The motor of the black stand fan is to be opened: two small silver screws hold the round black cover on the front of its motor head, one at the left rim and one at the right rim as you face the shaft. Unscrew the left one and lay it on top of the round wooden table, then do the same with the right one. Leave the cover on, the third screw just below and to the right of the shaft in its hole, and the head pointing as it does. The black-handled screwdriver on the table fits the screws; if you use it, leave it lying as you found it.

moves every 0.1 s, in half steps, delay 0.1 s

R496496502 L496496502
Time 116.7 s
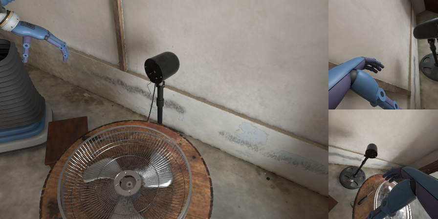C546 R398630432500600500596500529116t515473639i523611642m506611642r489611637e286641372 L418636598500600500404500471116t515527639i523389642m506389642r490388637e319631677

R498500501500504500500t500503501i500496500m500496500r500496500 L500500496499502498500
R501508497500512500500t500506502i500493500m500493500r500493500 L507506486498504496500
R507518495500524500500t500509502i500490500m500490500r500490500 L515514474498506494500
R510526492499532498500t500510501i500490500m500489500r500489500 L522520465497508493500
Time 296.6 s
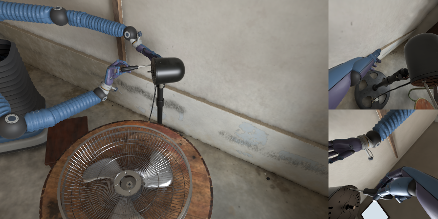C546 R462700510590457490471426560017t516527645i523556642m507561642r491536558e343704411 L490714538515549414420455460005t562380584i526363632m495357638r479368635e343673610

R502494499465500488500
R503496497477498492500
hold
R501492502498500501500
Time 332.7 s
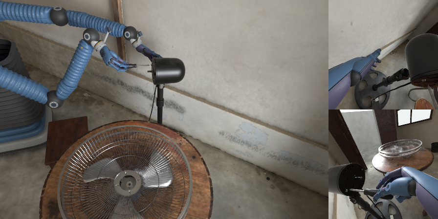C546 R459695515579560516507517402016t515527644i524555642m506561643r491536558e344757509 L490715538515549414420455460005t562380584i526363632m495357638r479368635e343674609

R500498489580504515500e513462568
R501498491580504515500e517468532
R501502491578504516500e517480499
R499502492565502512500e511484506
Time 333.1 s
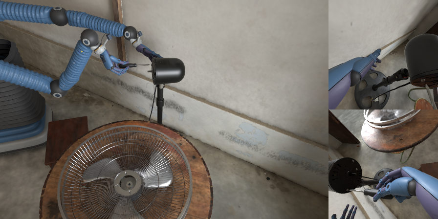C546 R459695514574548547500570429016t515527644i524555642m506561643r491536558e347750524 L490714538515549414420455460005t562380584i526363632m495357638r479368635e343673609

R499496492551502509500e505474543 L492492501
R498496496544502508500e501446603
R500496496544502508500e504406646
R499502498547502509500e505372654 L491494504
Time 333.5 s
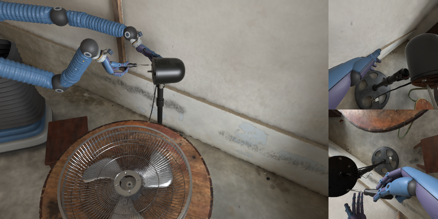C546 R460695513572530563492593465016t515527644i524555642m506561643r491536558e348742535 L490715538515549414420455460005t562380584i526363632m495357638r479368635e343673609

R499504498549502510500e508350635
R500504500552504511500e513336605 L492494501
R501506502552504511500e516334576
R499504503538502508500e513374542
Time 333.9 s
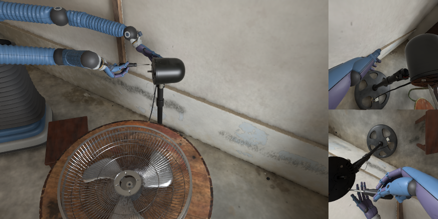C546 R460696513572508569486599502016t515527644i524555642m506561643r491536558e350712563 L490714538515549414420455460005t562380584i526363632m495357638r479368635e343673609

R498498505518502506500 L492494501
hold
L492494501
R497494499
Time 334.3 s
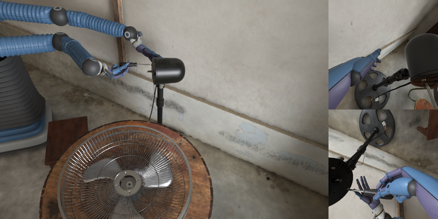C546 R460696514572498569483596520016t515527644i524555642m506561643r491536558e352695569 L490715538515549414420455460005t562380584i526363632m495357638r479368635e343673609

R498494501498500501500
R498494501
hold
R500496500
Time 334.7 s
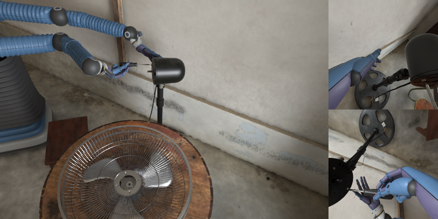C546 R460696514572499569482596520016t515527644i524555642m506561643r491536558e352695569 L490714538515549414420455460005t562380584i526363632m495357638r479368635e343673609

R503498501e502518490
R501500502
hold
hold
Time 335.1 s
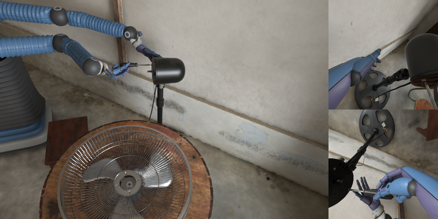C546 R461697513572500569482596519016t515527644i524555642m506561643r491536558e352697568 L490715538515549414420455460005t562380584i526363632m495357638r479368635e343673609

hold
R498494501
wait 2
R497496503
hold
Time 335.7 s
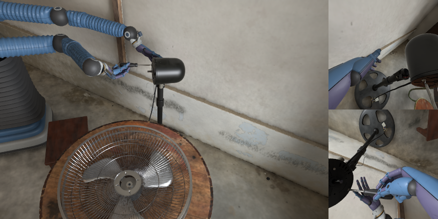C546 R461696513572500569482596519016t515527644i524555642m506561643r491536558e352697568 L490715538515549414420455460005t562380584i526363632m495357638r479368635e343673609

R500496504
Re502518490
R501496502
R503496501i498492497m500482491
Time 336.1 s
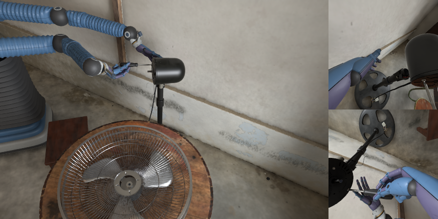C546 R461696514572499569482596520016t515527644i524555642m506561643r491536558e352697568 L490714538515549414420455460005t562380584i526363632m495357638r479368635e343673609

R501492502
hold
hold
hold
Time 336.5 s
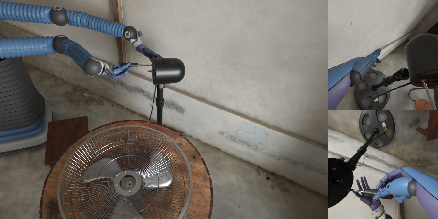C546 R461697514572500569482596519016t514527644i523555642m507561643r491536558e352698568 L490714538515549414420455460005t562380584i526363632m495357638r479368635e343673609

hold
hold
hold
hold
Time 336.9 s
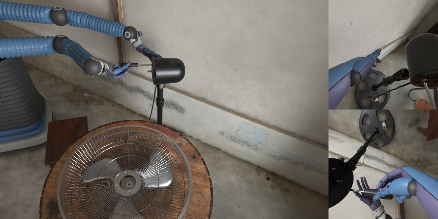C546 R461697514572500569482596519016t514527644i523555642m507561643r491536558e352698568 L490714538515549414420455460005t562380584i526363632m495357638r479368635e343673609

R498494501
hold
hold
hold
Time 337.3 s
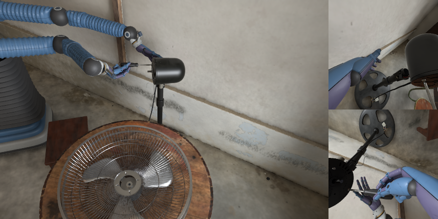C546 R461697514572500569482596519016t514527644i523555642m507561643r491536558e352698568 L490714538515549414420455460005t562380584i526363632m495357638r479368635e343673609

R499494503
hold
R499494503492500497500t502526498
R500492500476498495500
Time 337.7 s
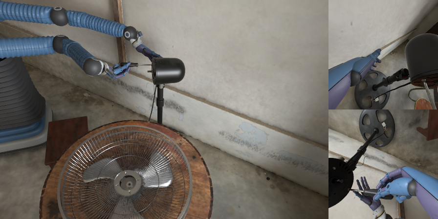C546 R461696514572500569482596519016t514527644i523555642m507561643r491536558e352698568 L490714538515549414420455460005t562380584i526363632m495357638r479368635e343673609

R499492503465498493500
R499492503462498492500
R500490504462498492500
R500490504460498493500
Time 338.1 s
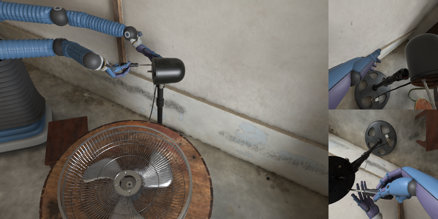C546 R461696514571512569486599498016t514527645i523555642m507561643r491536558e350704568 L490714538515549414420455460005t562380584i526363632m495357638r479368635e343673609

R499490507460500493500
R499490507460500493500
R500492504462498492500
R500492504462498492500
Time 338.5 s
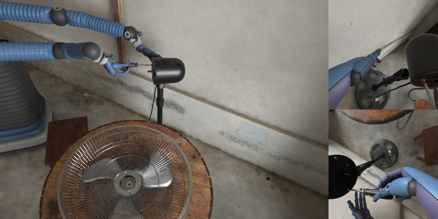C546 R461696515572528564490595470016t514527645i523555642m507561643r491536558e347711568 L490714538515549414420455460005t562380584i526363632m495357638r479368635e343673609

R500492506460498493500
R499492507460498493500
R499492507462498492500
R500494506462498492500
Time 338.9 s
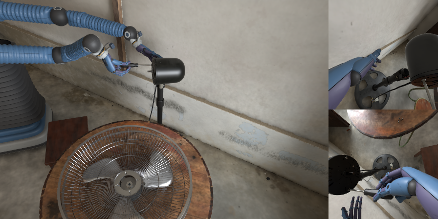C546 R461696515572541555496583444016t514527645i523555642m507561643r491536558e344719567 L490714538515549414420455460005t562380584i526363632m495357638r479368635e343673609

R500494506462498492500
R500494511460500493500
R498494512460500493500
R499498509461498490500
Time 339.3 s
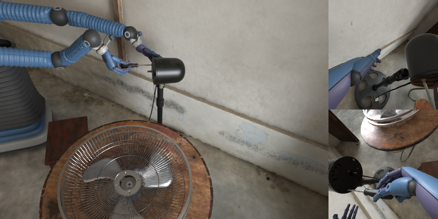C546 R461696515574552543500564423016t514527645i523555642m507561643r491536558e340728566 L490714538515549414420455460005t562380584i526363632m495357638r479368635e343673609

R499498507462498492500t503526497
R499498507462498492500
R500494506460498493500
R500496506460498493500
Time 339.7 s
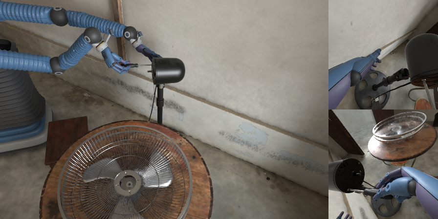C546 R461696516576558528504540408016t515527644i523555642m507561643r491536558e336737563 L490714538515549414420455460005t562380584i526363632m495357638r479368635e343673609

R499498509462498492500
R499500509462498492500
R499498507460498493500
R500500506459498491500
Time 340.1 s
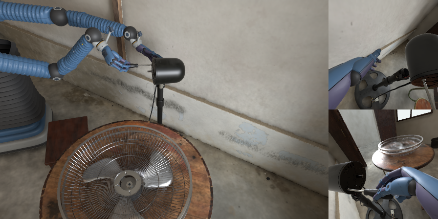C546 R461696516579560512507512401016t515527644i523555642m507561643r491536558e332746558 L490714538515549414420455460005t562380584i526363632m495357638r479368635e343674609

R500502506461498490500
R500500506462498492500
R499500507462498492500
R500500506460498493500
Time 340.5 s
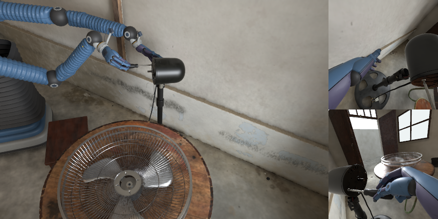C546 R461696516582557496508483402016t515527644i523555642m507561642r491536558e327756551 L490714538515549414420455460005t562380584i526363632m495357638r479368635e343674609

R500502504460498493500
R500502504462498492500
R500504504462498492500
R500502504460498493500
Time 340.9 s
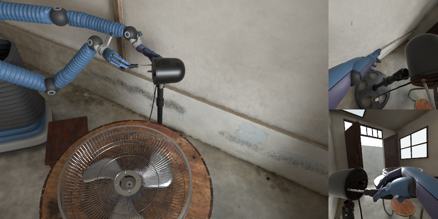C546 R461697517585550482507456411016t515527644i523555642m507561642r491536558e324765542 L490714538515549414420455460005t562380584i526363632m495357638r479368635e343674609

R502502504460498493500
R502502504460498493500
R501502502460498493500
R501502502460498493500
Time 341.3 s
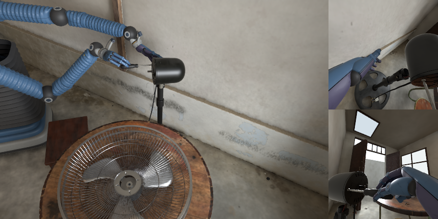C546 R461697517587539470506432427016t515527644i523555642m507561642r491536558e321772530 L490714538515549414420455460005t562380584i526363632m495357638r479368635e343673609

R501504502462498492500
R502504499462496492500
R502504499460496493500
R502502499460498493500
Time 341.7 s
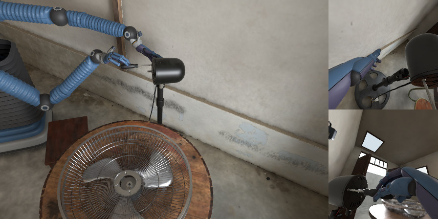C546 R461698517589525462503414449016t515527644i523555642m507561642r491536558e319777515 L490714538515549414420455460005t562380584i526363632m495357638r479368635e343674609

R500502500460498493500
R502504499460498493500
R502502499460498493500
R502502499460498493500
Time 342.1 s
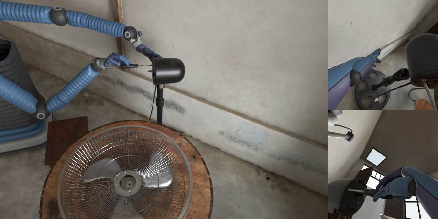C546 R461698517590509458499403476016t515527644i523555642m507561642r491536558e318780499 L490714538515549414420455460005t562380584i526363632m495357638r479368635e343674609

R501502497460498493500
R502502495460496493500
R502502495462496492500
R502502495462498492500
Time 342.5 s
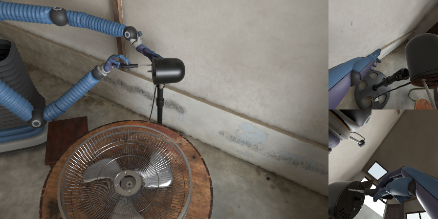C546 R461698517591493460494400505016t515527644i523555642m507561642r491536558e318779481 L490714538515549414420455460005t562380584i526363632m495357638r479368635e343674609

R502500495460498493500
R502500495460498493500
R502500495460498493500
R502498495461498494500
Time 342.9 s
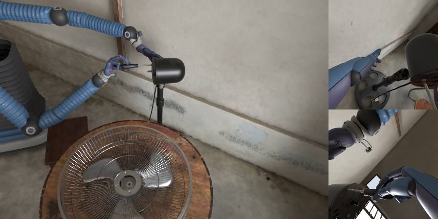C546 R461699516591477465488406532016t515527644i523555642m507561642r491536558e319774462 L490714538515549414420455460005t562380584i526363632m495357638r479368635e343674609

R501496493461498494500
R502498495460498493500
R502496495460498493500
R501496493460498493500
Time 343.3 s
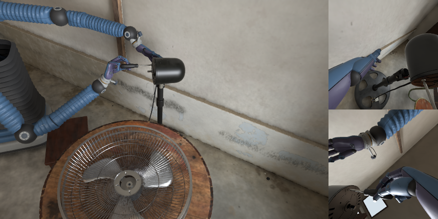C546 R461699516590464474484419557016t515527644i523555642m507561642r491536558e321766445 L490714538515549414420455460005t562380584i526363632m495357638r479368635e343674609

R503496492460498493500
R503496492460498493500
R501494493468498496500
hold
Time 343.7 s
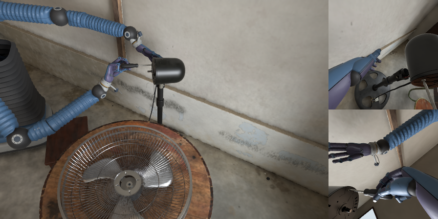C546 R461699515588454487479440577016t515527644i523555642m507561642r491536558e323754428 L490714538515549414420455460005t562380584i526363632m495357638r479368635e343674610

hold
hold
R502492499
R496494502
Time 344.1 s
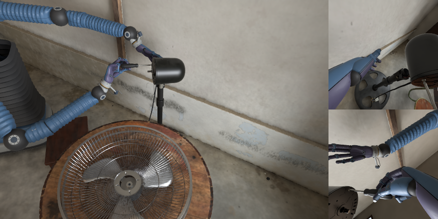C546 R461699515588453491479445581016t515527644i523555642m507561642r491536558e324750425 L490715538515549414420455460005t562380584i526363632m495357638r479368635e343674610

R493494499
R490490498503500501500
R490486498519500503500
R493488503539500506500
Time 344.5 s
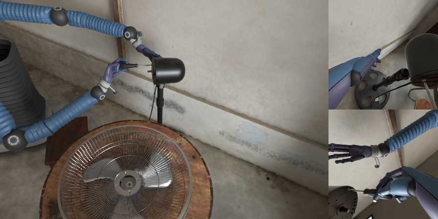C546 R460699514588454490479443580016t515527644i523555642m507561642r491536558e323751424 L490714538515549414420455460005t562380584i526363632m495357638r479368635e343674610

R494488507558502511500
R493486509573504513500e481602648
R493488509579504513500e480598673 L492494501
R493488509581506512500e483578680
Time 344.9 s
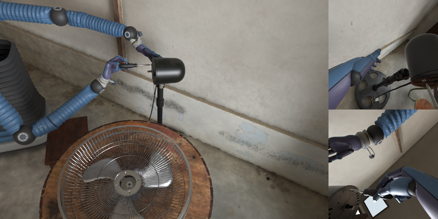C546 R460698515591470472486413547016t515527644i523555642m507561642r491536558e320767444 L490715538515549414420455460005t562380584i526363632m495357638r479368635e343674610

R494484507581506514500e489558682
R494482507581506514500e495536673
R495482504580504515500e516504623 L492496501
R497484503579504513500e541476563
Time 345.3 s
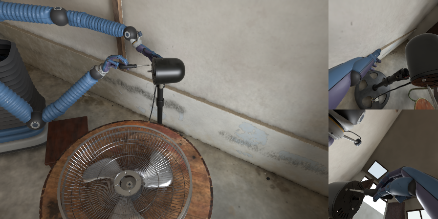C546 R459698515592500460496400491016t515527644i523555642m507561642r491536558e317780481 L490715538515549414420455460005t562380584i526363632m495357638r479368635e343674610

R496482500580506515500e559460528
R496486502580506515500e563456522 L492496501
R497484499580504515500t501526498i498493498e560454525
R499484498580504515500e559452523
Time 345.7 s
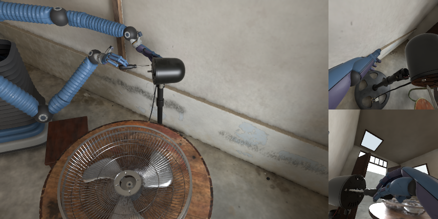C546 R459697515589531466504422438016t515527644i523555642m507561642r491536558e328773490 L490715538515549414420455460005t562380584i526363632m495357638r479368635e343674609

R498482496580504515500e557452522
R498486494578504516500e550454521
R499486492578502516500e539462538 L493494503
R500486489578502516500e525470572
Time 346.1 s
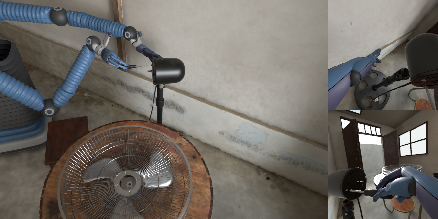C546 R459697515584553490507470405016t515527645i523555642m507561642r491536558e339763494 L490715538515549414420455460005t562380584i526363632m495357638r479368635e343674609

R500488489578502516500e515474595
R499490492578504516500e513470601
R500492489578504516500e514466596
R502496490578504516500e515462583
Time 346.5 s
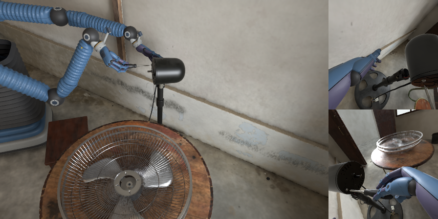C546 R459696515578559522506528404016t515527645i523555642m507561642r491536558e343757511 L490714538515549414420455460005t562380584i526363632m495357638r479368635e343673609

R502496490578504516500e516464550
R500498489577504514500e516470524
R500502489577504514500e515484494
R501504491575502514500e513500462 L492496501
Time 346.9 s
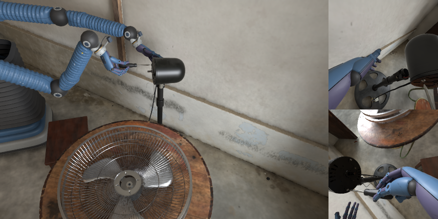C546 R459696515574544551498577436016t515527645i523555642m507561642r491536558e347750524 L490714538515549414420455460005t562380584i526363632m495357638r479368635e343673609

R501500493565502512500e510512429
R500498494557502511500e501516435
R498500496551502509500e494516459 L490492502
R500502496553500508500e490516480
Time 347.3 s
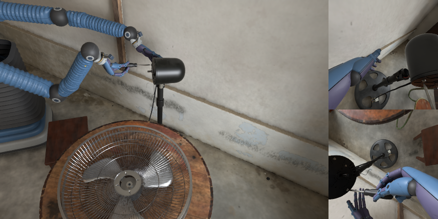C546 R460696514572523565489597478016t515527645i523555642m507561642r491536558e349751514 L490715538515549414420455460005t562380584i526363632m495357638r479368635e343674609

R501506497553500508500e488520486 L491496504
R500502500542502507500e489518483
R500498500530502505500e490516480
R498496501516500502500
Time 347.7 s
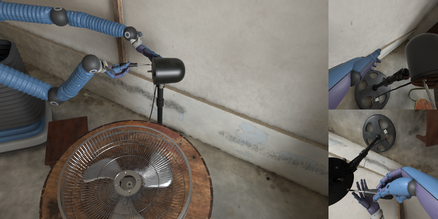C546 R461696514572504569483598512016t515527645i523555642m507561642r491536558e346754511 L490715538515549414420455460005t562380584i526363632m495357638r479368635e343674610

hold
R499496503
hold
hold
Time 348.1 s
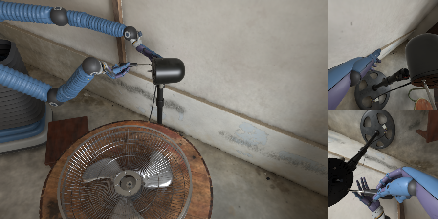C546 R461696514572501569483597516016t515527645i523555642m507561642r491536558e346755509 L490715538515549414420455460005t562380584i526363632m495357638r479368635e343673610

hold
R497496499e498506479
R498498496e496508469 L492494501
Re497506477
hold
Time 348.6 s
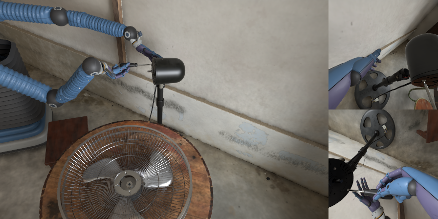C546 R461697513572502569483597516016t515527645i523555642m507561642r491536558e345756506 L490715538515549414420455460005t562380584i526363632m495357638r479368635e343674610

R498496501
hold
hold
hold
R498494501e499504487
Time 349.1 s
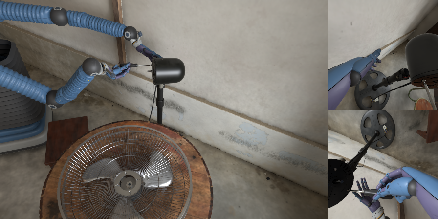C546 R461697513572501569483597516016t515527645i523555642m507561642r491536558e345756505 L490715538515549414420455460005t562380584i526363632m495357638r479368635e343673609

Re499506477
Re497506471
R500494500e497504471
Re497504471
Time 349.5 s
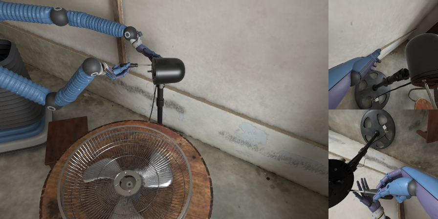C546 R461697513572501569483597516016t515527645i523555642m507561642r491536558e345757502 L490715538515549414420455460005t562380584i526363632m495357638r479368635e343674610

R501496502e497506473
Re499504481
hold
hold
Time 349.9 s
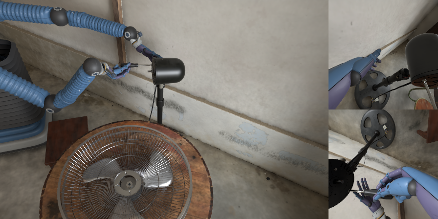C546 R462697513572501569483597516016t515527645i523555642m507561642r491536558e345757497 L490715538515549414420455460005t562380584i526363632m495357638r479368635e343674610

hold
hold
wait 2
R501494502493500499500
R500490500477498497500
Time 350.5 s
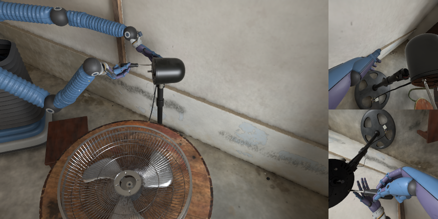C546 R462697513572502569483597516016t515527645i523555642m507561642r491536558e345757497 L490715538515549414420455460005t562380584i526363632m495357638r479368635e343674609

R498490501465498493500
R500488504460498493500
R499490507460500493500
R498490505462500492500
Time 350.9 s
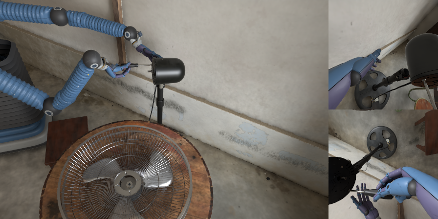C546 R462696513572516568487599491016t514527645i523555642m507561642r491536558e347755489 L490715538515549414420455460005t562380584i526363632m495357638r479368635e343674609

R500492504463498494500
R500490504463498494500
R500490506460498493500
R499492507460498493500
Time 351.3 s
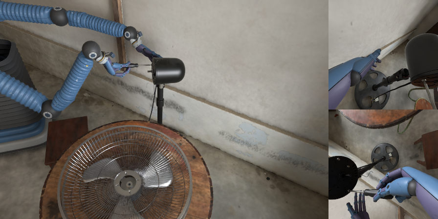C546 R462696513572530562492593464016t514527645i523555642m507561642r491536558e349751480 L490715538515549414420455460005t562380584i526363632m495357638r479368635e343674609

R499492507462498492500
R499492507463498494500
R499492507463498494500
R500492506462498492500
